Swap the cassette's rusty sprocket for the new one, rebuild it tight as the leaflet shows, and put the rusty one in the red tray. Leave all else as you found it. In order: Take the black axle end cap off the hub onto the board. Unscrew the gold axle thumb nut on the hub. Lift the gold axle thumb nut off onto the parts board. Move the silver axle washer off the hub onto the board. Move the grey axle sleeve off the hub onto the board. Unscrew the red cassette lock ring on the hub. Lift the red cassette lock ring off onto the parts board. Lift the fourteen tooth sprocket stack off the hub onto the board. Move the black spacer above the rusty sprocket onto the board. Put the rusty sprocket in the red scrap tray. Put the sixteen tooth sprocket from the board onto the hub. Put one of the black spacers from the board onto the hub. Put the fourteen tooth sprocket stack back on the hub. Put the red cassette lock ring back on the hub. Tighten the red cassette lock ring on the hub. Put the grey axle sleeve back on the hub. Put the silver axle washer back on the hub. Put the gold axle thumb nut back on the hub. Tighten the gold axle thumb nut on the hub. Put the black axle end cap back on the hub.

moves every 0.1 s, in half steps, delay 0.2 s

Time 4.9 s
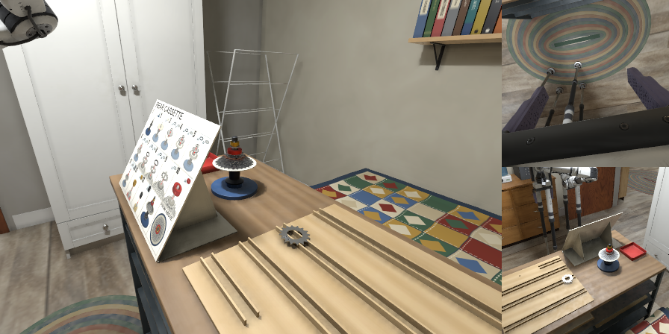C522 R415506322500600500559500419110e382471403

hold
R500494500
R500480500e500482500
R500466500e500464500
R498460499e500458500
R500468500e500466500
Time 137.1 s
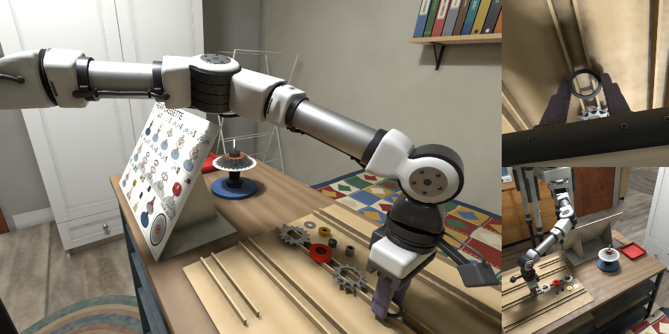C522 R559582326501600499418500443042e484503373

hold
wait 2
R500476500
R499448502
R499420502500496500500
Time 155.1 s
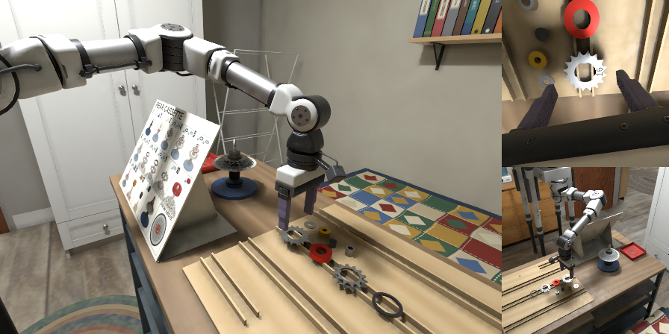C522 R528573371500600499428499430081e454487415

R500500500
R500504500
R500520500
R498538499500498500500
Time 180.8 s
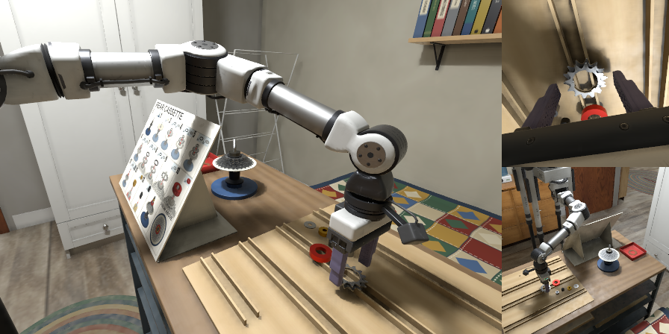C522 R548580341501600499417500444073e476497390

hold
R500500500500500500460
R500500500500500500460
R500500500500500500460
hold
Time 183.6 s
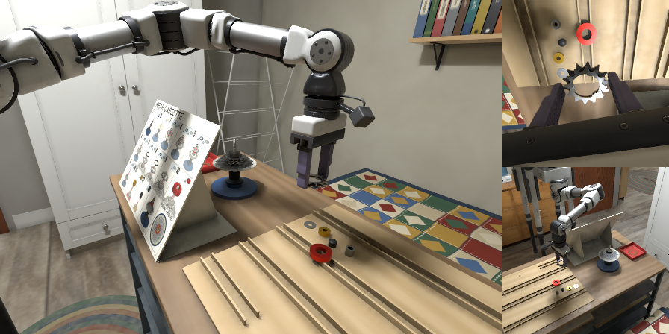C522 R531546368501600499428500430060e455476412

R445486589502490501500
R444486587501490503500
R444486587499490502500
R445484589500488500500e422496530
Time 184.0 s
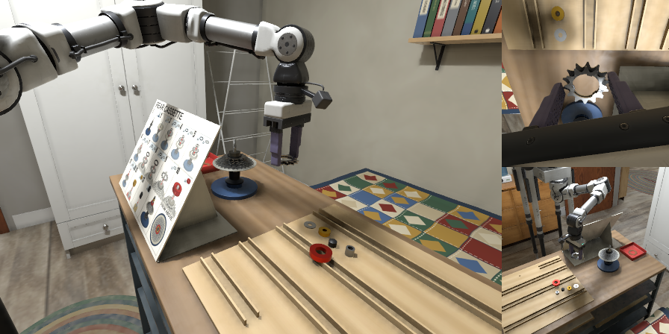C522 R519542388501600499434500425060e438472422

R445484589500488500500
R446484588500490500500
R446484588502490501500
R446486588501490503500
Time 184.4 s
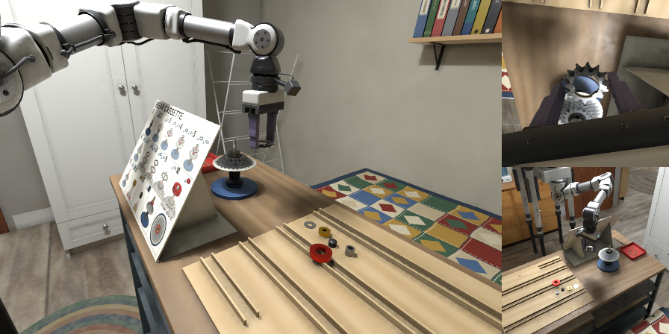C522 R507539407501600499441500419060e422470428

R445490589499490502500
R447496586500490500500
R454510571500490500500
R466522555500492500500
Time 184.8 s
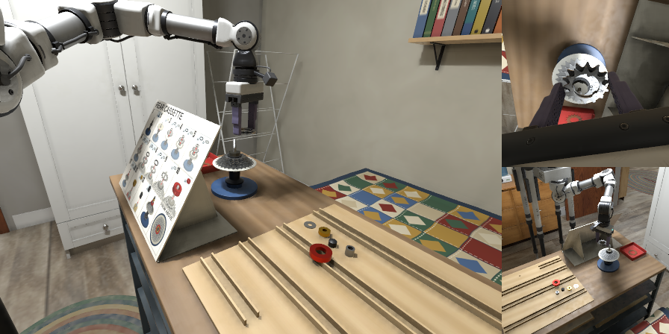C522 R495536426501600499447499415060e407469431

R481530531e482522509
R493532510
R500520500
R501506498
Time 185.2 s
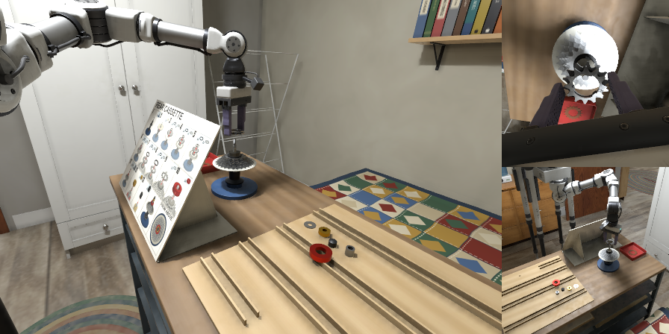C522 R489541436501600499451499413060e399472433

R500500500
hold
R500502500
R500514500
R503530499
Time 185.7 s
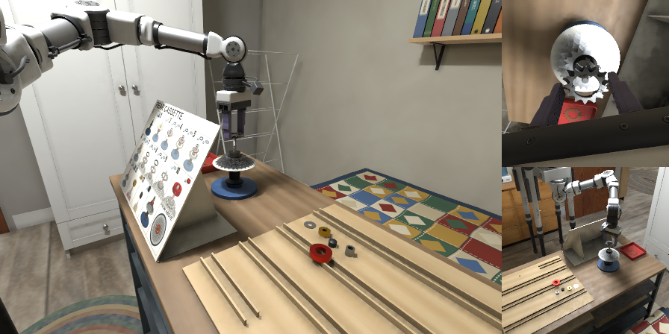C522 R489543436501600499451499413060e400473433

R503538499500498500500
R501540498
R500532500
R500520500
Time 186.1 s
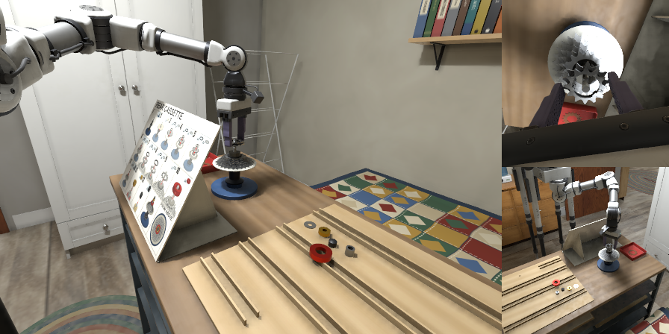C522 R490550436500600499452499412060e400476434

R500510500
hold
hold
hold
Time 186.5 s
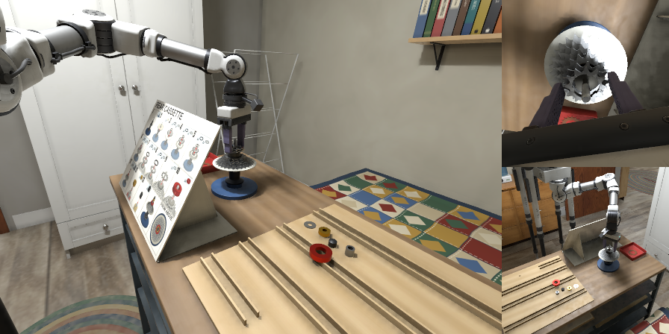C522 R490554436501600499452499412060e401478434

R500502500
R498506499
R499510497
R501512498
R500512500
R500500500
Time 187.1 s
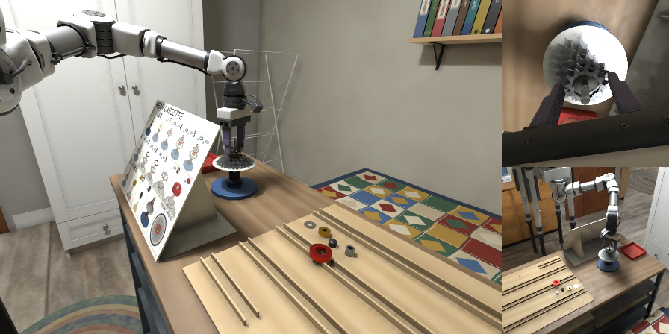C522 R489555435501600499452499412060e401478435

hold
hold
hold
hold
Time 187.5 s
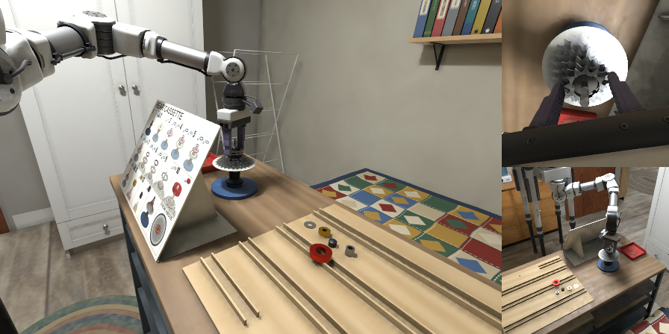C522 R489555435501600499452499412060e401478435

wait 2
R500502500
R500506500
R500510500
R500514500
R500500500
hold
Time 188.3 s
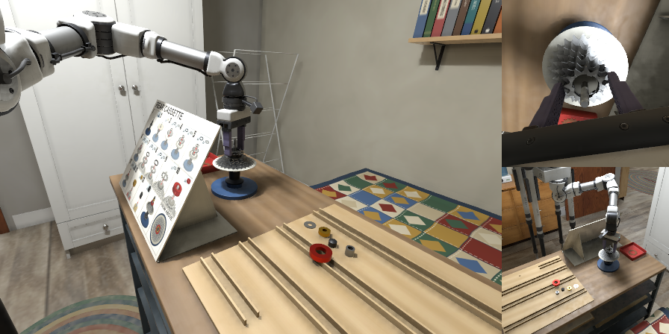C522 R489555435501600500452500412060e401479435

hold
hold
hold
hold
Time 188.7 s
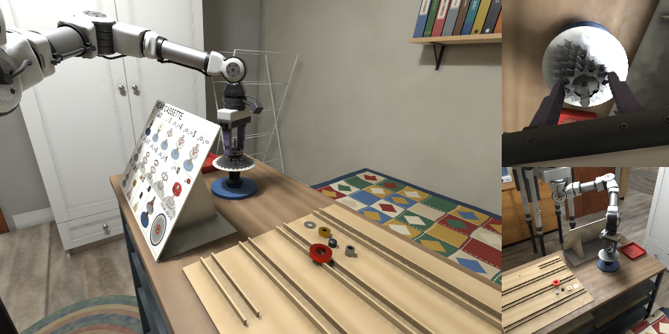C522 R489555435501600499452499412060e401478435

R501500503
hold
R501500503
hold
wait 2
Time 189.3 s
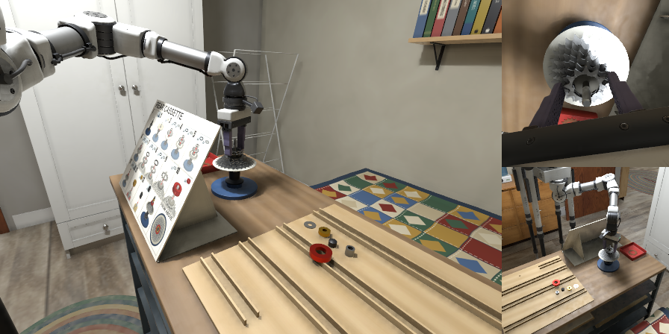C522 R490555436501600499452499412060e401479435

hold
R501500498
R501502498
R501506498
R500508500
R500508500
R500508500
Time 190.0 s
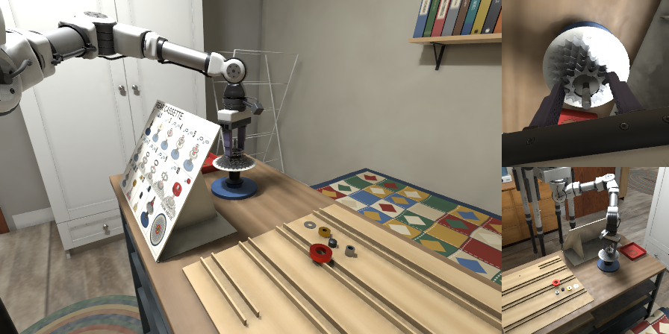C522 R490556436501600499452499412060e401479435

R500508500
R500506500
R500504500
hold
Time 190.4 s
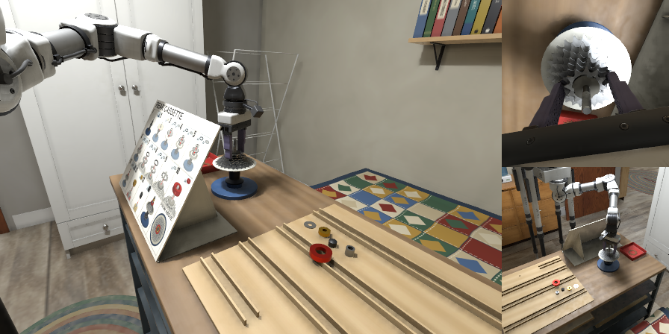C522 R490558436501600499452499412060e402480435

hold
R500502500500500500514
R500502500500500500511
hold
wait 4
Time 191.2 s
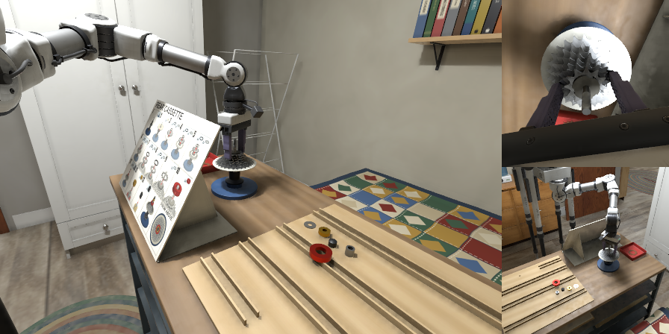C522 R490558436501600499452500412071e402480435

hold
R500476500
R500450500
R500422500
R503412495500502500485
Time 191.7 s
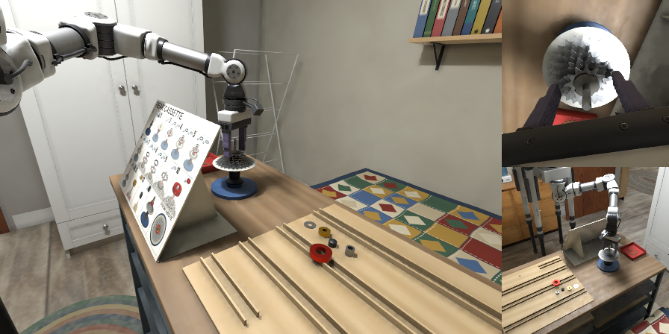C522 R490555436501600499452500412071e401479435

R519426469500506500500
R537454440499510502500
R550482422499512502500
R553502414500514500500
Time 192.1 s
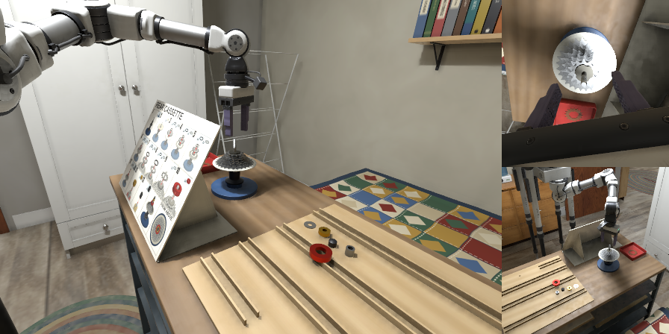C522 R492538431501600499449500414062e401471432

R555514411500514500500
R555518411500512500500e569512490
R554520412500512500500
R554520412501512498500
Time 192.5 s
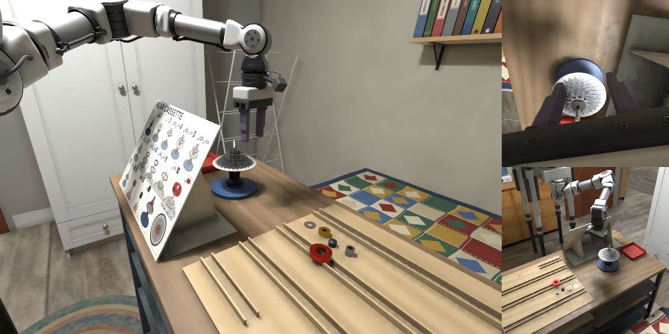C522 R504539412500600499441499420056e414469430

R554518412501512498500
R552518412498512499500
R554518412498514499500
R554518412500514500500
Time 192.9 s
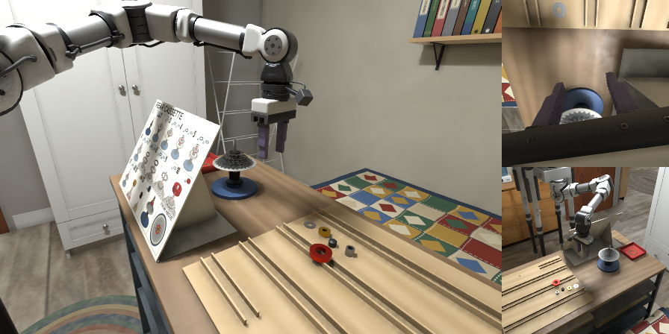C522 R516543393500600500434500425056e430471426

R554520412500512500500
R551522413501512498500
R549532417501512498500
R548544421500512500500
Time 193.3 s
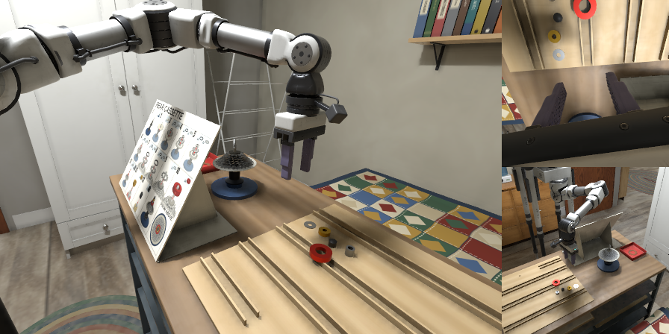C522 R527547374500600499427499432056e447474418

R540562433500514500500
R531576448499514497500e547556469
R519578469499510497500e531550481
R509572485500508500500e518542489
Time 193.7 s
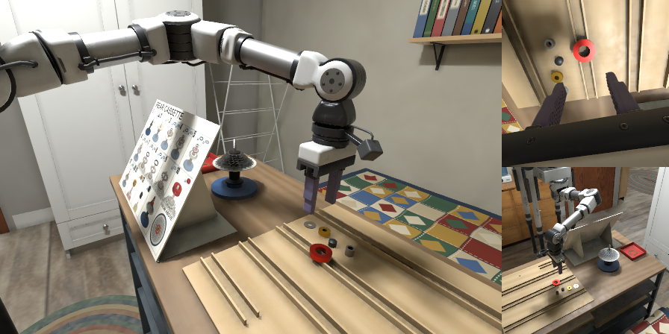C522 R537558358500600500420500440056e461481407

R503556493
R501538498
R500520500
hold
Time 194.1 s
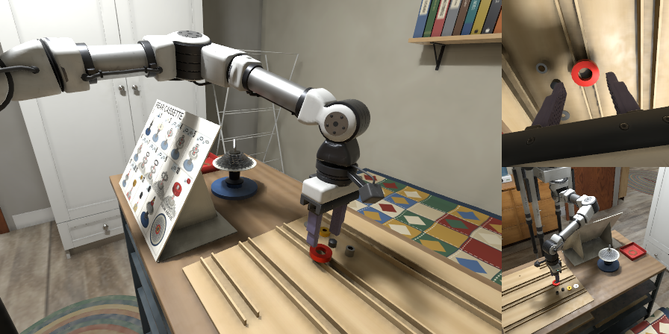C522 R539573355500600500418499443056e466490404

hold
hold
R500516500
R497532501498500499500
R498536499
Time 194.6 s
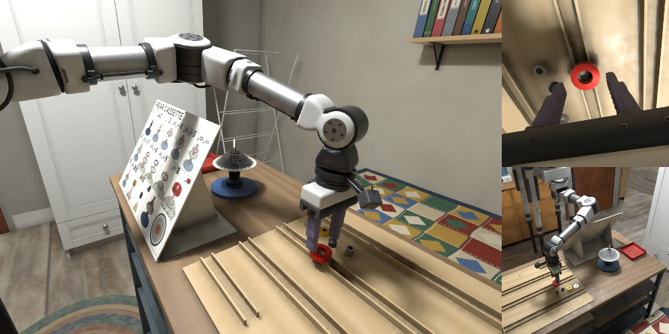C522 R539574355500600500418500443056e467492404

R500528500
R500514500
hold
hold
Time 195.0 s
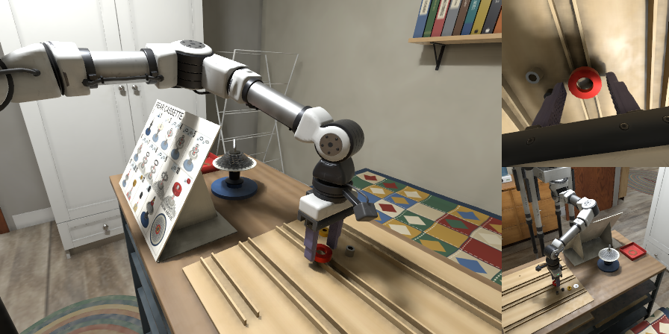C522 R539581355500600499418500443056e467495404

R500500500500500500460
R500500500500500500460
R500500500500500500460
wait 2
R500500500500500500460
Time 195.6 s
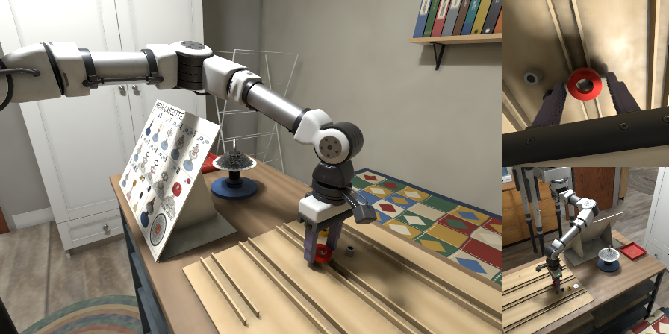C522 R538581355500600499418500443055e467496404

R500500500500500500490
R500500500500500500490
R500500500500500500490
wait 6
R500476500
R500448500
R497420505500494500500
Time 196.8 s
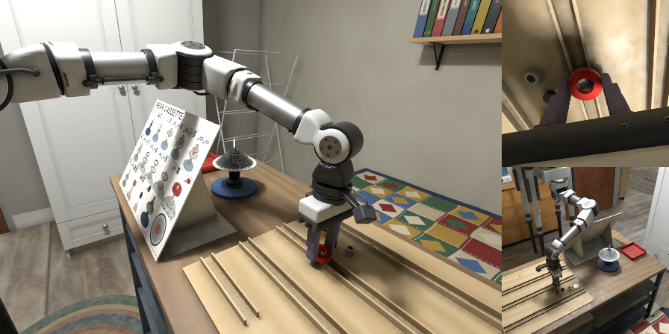C522 R538581355500600499418500443042e467496404

R494406513500488500500
R484404530500484500500
R472412546500482500500
R461430566500482500500
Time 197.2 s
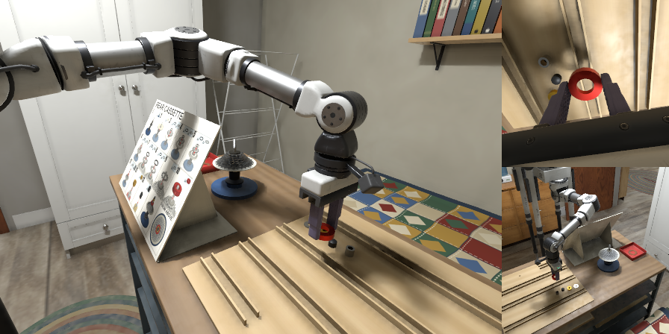C522 R538566356501600499420500440042e464487406

R453448577499484502500
R449462587499484502500
R446472588499484502500
R445476589502482501500
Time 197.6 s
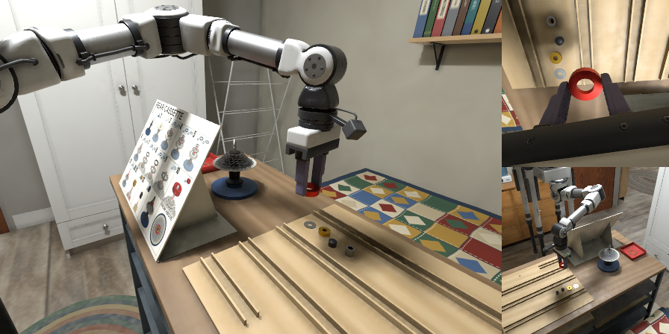C522 R530550369501600499429500430042e452477414

R445478589502482501500
R445478589499484502500e422490535
R445478589499484502500e422494530
R445478589500482500500
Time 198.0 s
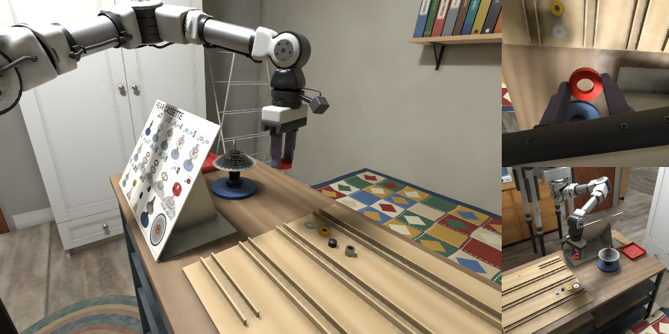C522 R518544389501600499438500421042e435471423

R445476589500482500500
R445478589499484502500
R445480589501484503500
R445482589502482501500
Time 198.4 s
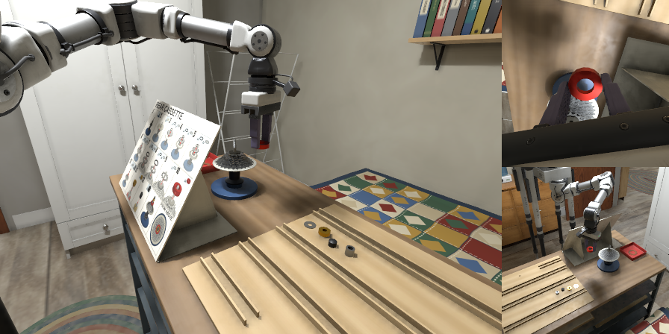C522 R506539408501600499449500414042e418469429

R446486588500484500500
R454502576500486500500
R464518558500488500500
R480528533
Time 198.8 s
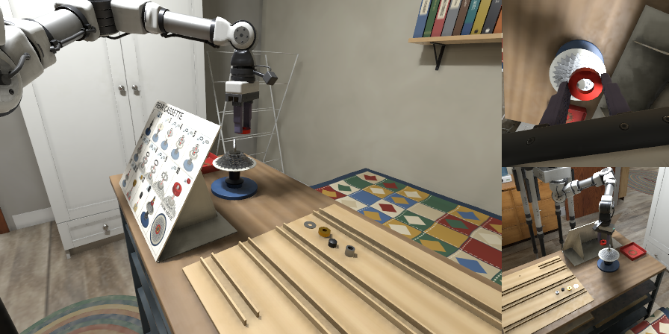C522 R494536427501600499460499408042e404467431

R492530512e496522509
R499522502e501518507
hold
hold
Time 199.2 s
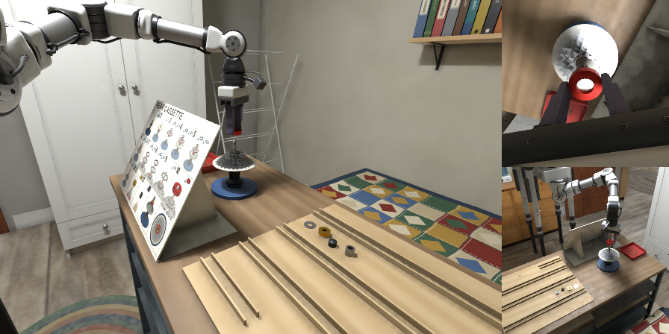C522 R489541435501600499465499406042e399470432

R501498498
hold
hold
R501516498
R501532498
